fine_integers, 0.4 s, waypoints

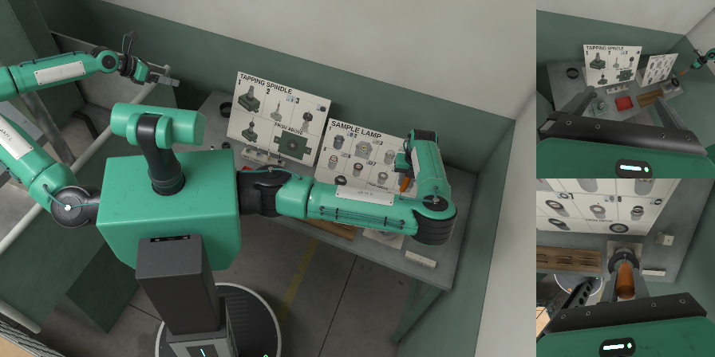R 245 -731 1086, -2 -1 -100, -25 -97 1, 25. L 562 43 1346, 23 -78 -58, -85 -45 27, 110. Base. Camera -562 -188 2283, 59 -5 -81, -9 -100 -1
24495,-73097,108636,31079,-3998,-289,2490,56196,4297,134624,20686,-10561,8290,11000,0,0,0

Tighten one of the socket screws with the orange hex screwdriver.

24388,-72987,108320,26290,-16984,-67,0,56240,4253,134609,20680,-10561,8300,11000,-5,4,0
